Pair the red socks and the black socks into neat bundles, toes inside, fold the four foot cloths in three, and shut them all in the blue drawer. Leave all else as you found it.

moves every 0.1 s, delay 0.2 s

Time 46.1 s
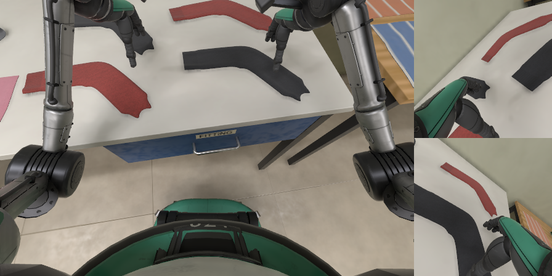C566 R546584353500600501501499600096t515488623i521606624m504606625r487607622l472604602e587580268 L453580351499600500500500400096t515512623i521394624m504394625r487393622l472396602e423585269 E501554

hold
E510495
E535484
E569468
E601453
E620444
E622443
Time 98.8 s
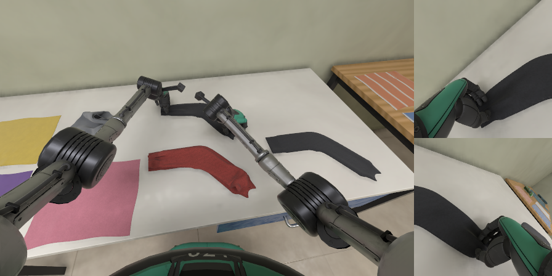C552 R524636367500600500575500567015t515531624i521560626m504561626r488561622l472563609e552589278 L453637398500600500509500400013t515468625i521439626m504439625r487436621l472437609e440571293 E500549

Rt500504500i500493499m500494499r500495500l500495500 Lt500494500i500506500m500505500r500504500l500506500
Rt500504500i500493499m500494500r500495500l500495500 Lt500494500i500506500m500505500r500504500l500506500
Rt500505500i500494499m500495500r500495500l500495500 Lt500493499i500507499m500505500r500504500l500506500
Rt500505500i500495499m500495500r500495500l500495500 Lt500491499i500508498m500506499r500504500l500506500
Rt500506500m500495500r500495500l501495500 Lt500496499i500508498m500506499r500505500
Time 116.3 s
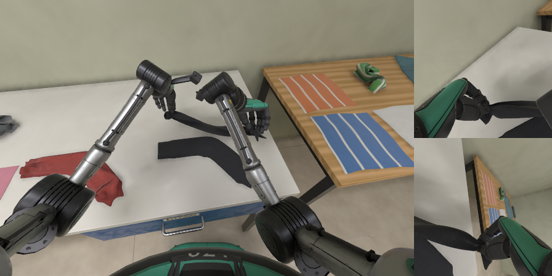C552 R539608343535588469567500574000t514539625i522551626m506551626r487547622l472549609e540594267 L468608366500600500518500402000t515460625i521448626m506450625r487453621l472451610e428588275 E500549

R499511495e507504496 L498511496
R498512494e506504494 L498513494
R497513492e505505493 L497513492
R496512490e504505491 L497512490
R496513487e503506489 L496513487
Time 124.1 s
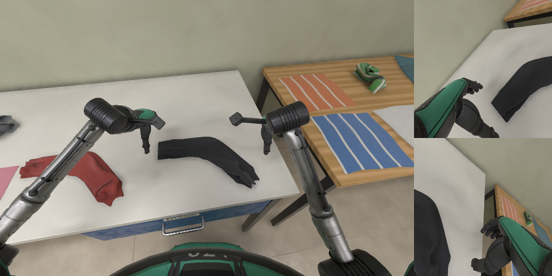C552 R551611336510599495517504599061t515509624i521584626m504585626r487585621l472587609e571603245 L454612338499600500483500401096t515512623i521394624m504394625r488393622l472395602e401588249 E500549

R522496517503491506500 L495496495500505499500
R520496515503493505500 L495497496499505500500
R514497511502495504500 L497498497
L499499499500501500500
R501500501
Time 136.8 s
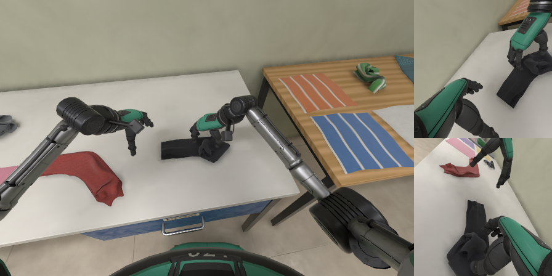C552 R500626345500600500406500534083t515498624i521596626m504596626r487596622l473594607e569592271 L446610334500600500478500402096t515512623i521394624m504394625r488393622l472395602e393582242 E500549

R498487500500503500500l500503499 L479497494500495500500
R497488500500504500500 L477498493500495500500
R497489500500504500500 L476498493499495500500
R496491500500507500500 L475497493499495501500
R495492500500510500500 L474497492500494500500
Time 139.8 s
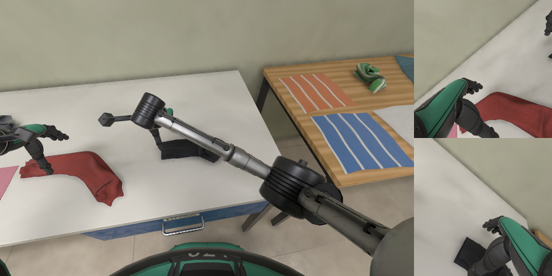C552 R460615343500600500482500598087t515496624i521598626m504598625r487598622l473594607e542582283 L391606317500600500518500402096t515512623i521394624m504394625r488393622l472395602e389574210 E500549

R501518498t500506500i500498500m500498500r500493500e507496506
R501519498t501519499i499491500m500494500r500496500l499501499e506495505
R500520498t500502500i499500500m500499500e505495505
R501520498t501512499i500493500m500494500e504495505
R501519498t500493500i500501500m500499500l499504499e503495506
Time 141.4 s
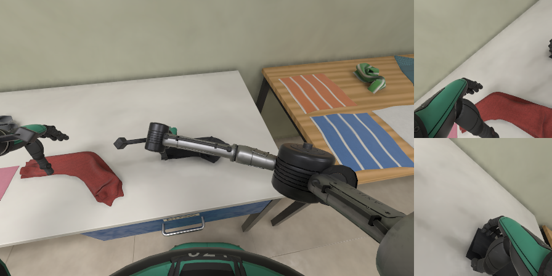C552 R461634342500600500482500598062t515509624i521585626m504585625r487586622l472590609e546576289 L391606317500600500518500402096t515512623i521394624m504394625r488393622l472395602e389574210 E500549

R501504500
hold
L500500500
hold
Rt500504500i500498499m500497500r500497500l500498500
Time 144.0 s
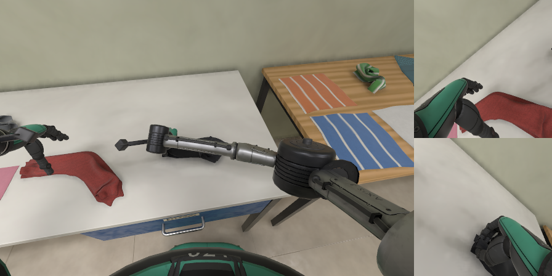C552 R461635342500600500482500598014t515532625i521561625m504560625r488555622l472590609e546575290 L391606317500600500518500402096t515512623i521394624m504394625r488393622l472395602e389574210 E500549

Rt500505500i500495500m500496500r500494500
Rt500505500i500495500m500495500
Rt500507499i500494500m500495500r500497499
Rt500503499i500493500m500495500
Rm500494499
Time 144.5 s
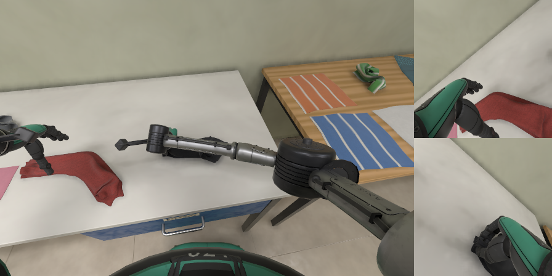C552 R461635342500600500482500598007t515534626i521557626m504555626r487548622l472590609e546574290 L391606317500600500518500402096t515512623i521394624m504394625r488393622l472395602e389574210 E500549

Rt501512496i500493497m500497498
Rt503528490i499486494m501494497l501499500
Rt505541481i498480490m501491495
Rt506544478i498477489m501489494l500498501
Rl500497501
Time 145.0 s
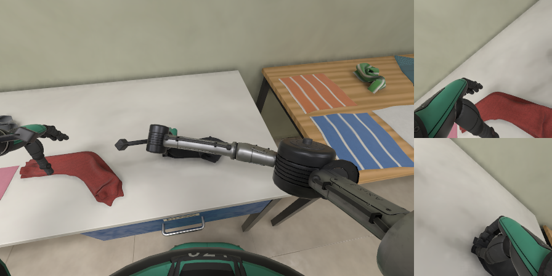C552 R461635342500600500482500598004t515534625i522553626m504553625r487548622l473589609e546575290 L391606317500600500518500402096t515512623i521394624m504394625r488393622l472395602e389574210 E500549

R500503499
Rl500499500
hold
R501502500
R503496500499501502500l500499500
R505490501499501504500
R507483501499500506500
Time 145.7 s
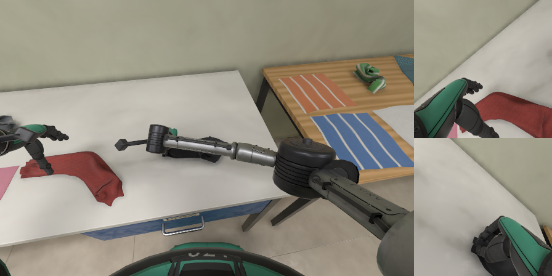C552 R461635342499600500482500598004t515535625i522554626m503554626r487548622l472587610e547575290 L391606317500600500518500402096t515512623i521394624m504394625r488393622l472395602e389574210 E500549

R508479501499500507500
R509478501498500509500
R510479502498500510500
R511481502498501510500e525498500
R512484502498502511500e526499499
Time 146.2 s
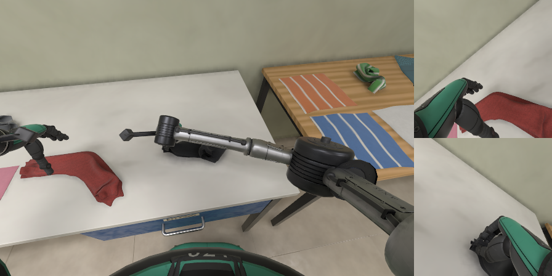C552 R464625342486599498483500598004t515535625i522554626m503554626r487548622l472586610e558575291 L391606317500600500518500402096t515512623i521394624m504394625r488393622l472395602e389574210 E500549

R513486502498502513500
R515488501498503513500
R515488501499504514500
R516489501499505515500
R516491501498505515500
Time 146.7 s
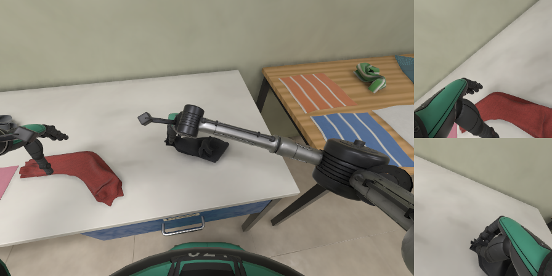C552 R471616343463593497487499599004t515535625i522554626m503554626r487548622l472586610e572576288 L391605317500600500518500402096t515512623i521394624m504394625r488393622l472395602e389574210 E500549

R517492501498505516500
R517494500498505516500
R518495500499505516500
R519497500499505516500
R519500500499505516500
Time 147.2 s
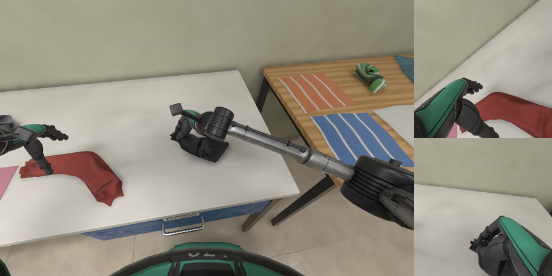C552 R479612343438578499497499600004t514535625i522554626m503554626r487548622l472586610e585580279 L391606317500600500518500402096t515512623i521394624m504394625r488393622l472395602e389574210 E500549

R519502501500505516500
R519503500501505516500
R520505500501505515500e515507475
R520506500501506515500e512508474
R520507500501506515500
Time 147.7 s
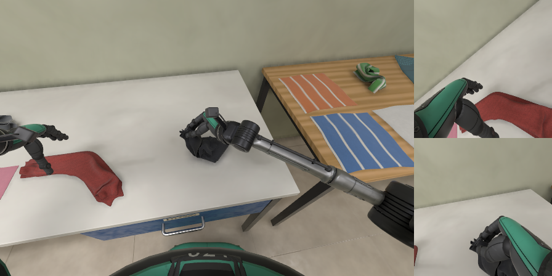C552 R488612344419558505506499600004t514536625i522554626m503555626r487548622l472586610e595584266 L391606317500600500518500402096t515512623i521394624m504394625r488393622l472395602e389574210 E500549

R519507498501505514500
R519507498501505513500
R518507499502505513500
R517508499502505512500
R516509498501505510500
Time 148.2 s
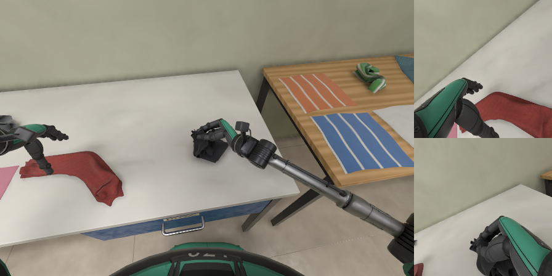C552 R497615344408538513514500599004t514536625i522554626m503555626r487548622l472586610e598589252 L391606317500600500518500402096t515512623i521394624m504394625r488393622l472395602e389574210 E500549

R515510497501505509500
R514511497502505508500
R513510497502505507500
R511509497501504506500
R507505498
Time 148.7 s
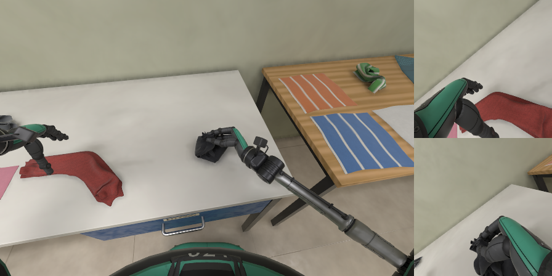C552 R506619343405522522523500597004t514536625i522555626m503555626r487548622l472586610e594594241 L391606317500600500518500402096t515512623i521394624m504394625r488393622l472395602e389574210 E500549

R503502500500501501500
hold
hold
hold
hold
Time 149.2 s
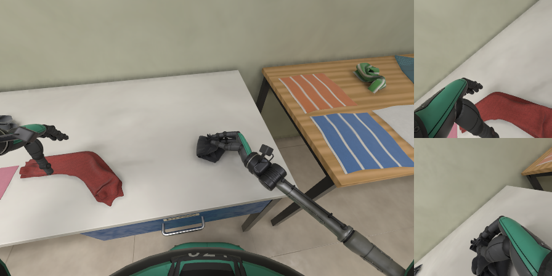C552 R508621343405517525526500597004t514536625i522555626m503556626r487548622l472586610e593595239 L391606317500600500518500402096t515512623i521394624m504394625r488393622l472395602e389574210 E500549

R502501497500501500500
R506503495500502500500
R509504494500503500500
R510504493500503500500
R509504493
R507503494500502500500
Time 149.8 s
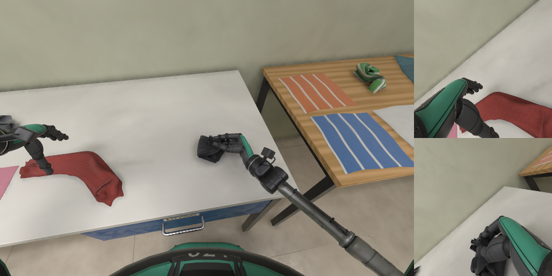C552 R511622341406517528529500596004t514537625i522555626m503556626r487548622l472586610e593596234 L391606317500600500518500402096t515512623i521394624m504394625r488393622l472395602e389574210 E500549

R504502497
hold
hold
hold
Rt506535482i497480491m501489495r500502500
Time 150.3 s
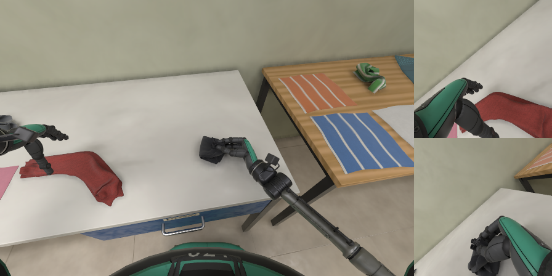C552 R513623339406518530531500595004t514537625i522555627m503556626r487548622l472586610e593596231 L391606317500600500518500402096t515512623i521394624m504394625r488393622l472395602e389574210 E500549

R501499500t503513494i499499498m501504498r499512501l500499500
Rt501485499i499520500m501515499r498530502
Rt501474500i498522500m501519499r500530500l500501499
Rt500469500i498522498m500517499r500517499l500501499
Rt500484500i499513498m500513499r501504499l501500500
Rt500496500i499506499m500507500r501504499
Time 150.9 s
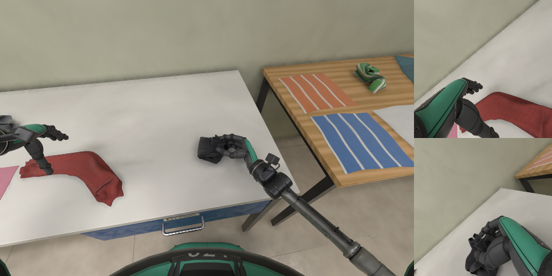C552 R513623339406518530531500595052t515511624i521579625m504578625r486579623l472586609e593596231 L391606317500600500518500402096t515512623i521394624m504394625r488393622l472395602e389574210 E500549

hold
hold
Rt500501500
R501500500
hold
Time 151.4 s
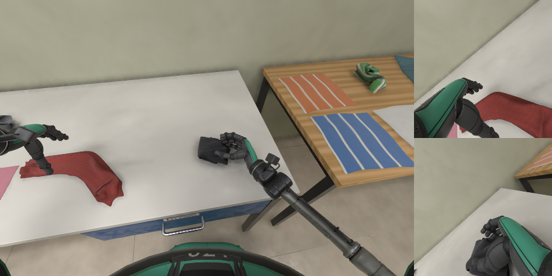C552 R513623339406518530531500595057t515511624i521583625m504583625r487583622l473585609e593596231 L391606317500600500518500402096t515512623i521394624m504394625r488393622l472395602e389574210 E500549

R501500499
hold
R501499500
R501499500
R501500500
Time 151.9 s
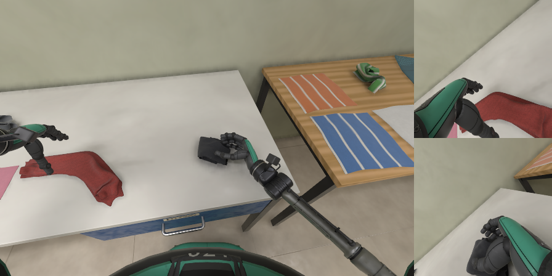C552 R514623339406518530531500595057t515511624i521583625m504583625r487583622l473585609e593596231 L391606317500600500518500402096t515512623i521394624m504394625r488393622l472395602e389574210 E500549

hold
R501500500
hold
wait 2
R508499497
R517498494500500499500
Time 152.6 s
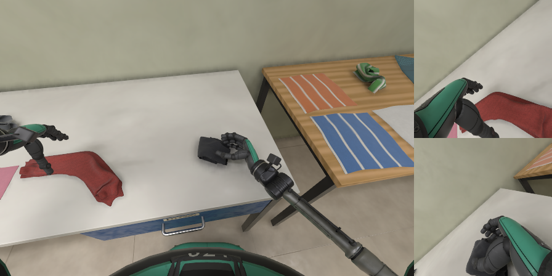C552 R514623339406518530531500595057t515511624i521583625m504583625r487583622l473585609e593595231 L391606317500600500518500402096t515512623i521394624m504394625r488393622l472395602e389574210 E500549

R524497492500500498500
R525496491499500497500
R523494494498498494500
R518492497498496491500
R514489500498495488500
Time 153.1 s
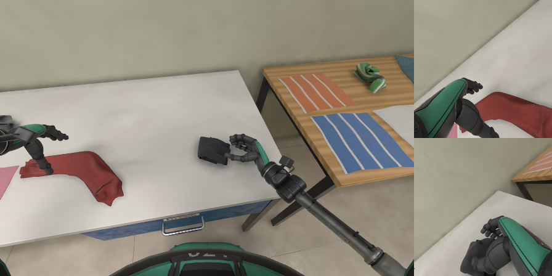C552 R525622335407523529530500595057t515511624i521583625m504583625r487583622l473585609e603588228 L391606317500600500518500402096t515512623i521394624m504394625r488393622l472395602e389574210 E500549

R513488501497494485500
R512486501496493484500
R510484500496493484500
R508483501497494484500
R507483501497494485500
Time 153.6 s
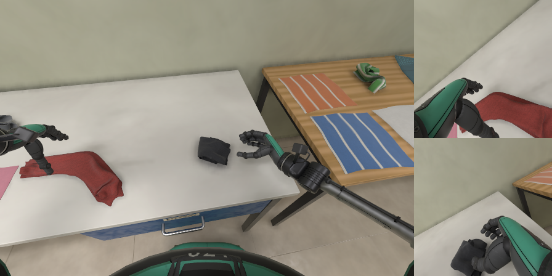C552 R531617335413545519521499598057t515511624i521583625m504583625r487583622l473585609e618570238 L391606317500600500518500402096t515512623i521394624m504394625r488393622l472395602e389574210 E500549

R506484501497494486500e513461522
R504484501498495487500e509468517
R502486501498496489500e505479511
R500488500498496492500
R499493499499497495500
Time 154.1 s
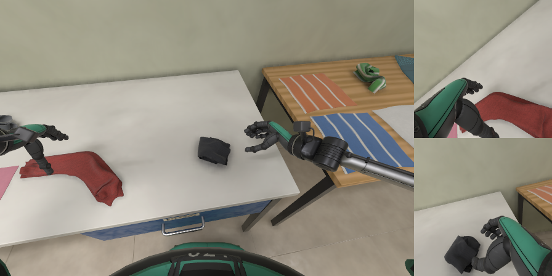C552 R535609335426566509511499599057t515511624i521583625m504583625r487583622l473585609e624553248 L391606317500600500518500402096t515512623i521394624m504394625r488393622l472395602e389574210 E500549

hold
R500500500500500500500
hold
hold
B500503501
B499508502
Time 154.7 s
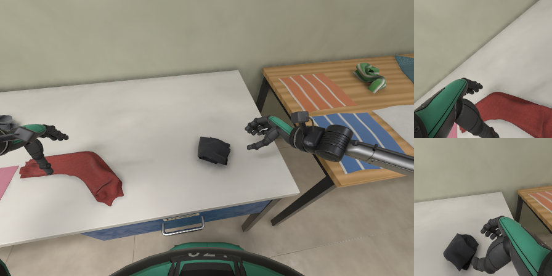C552 R535607335430571506509500600057t515511624i521583625m504583625r487583622l473585609e624552249 L391606317500600500518500402096t515512623i521394624m504394625r488393622l472395602e389574210 E500549

B499514503
B498520504
B497526505
B497532507
B497537508
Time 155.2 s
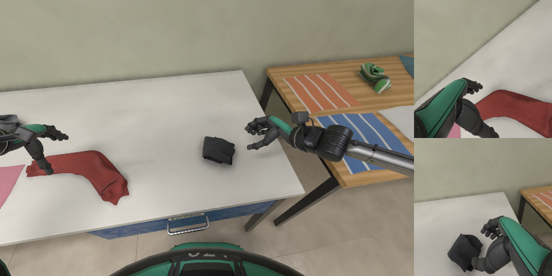C552 R535607335429571506509500600057t515511624i521583625m504583625r487583622l473585609e622552249 L391605317500600500518500402096t515512623i521394624m504394625r488393622l472395602e387574210 E500549

B496541509
B495545509
R499499499 B495549510
B495552511
B494555512
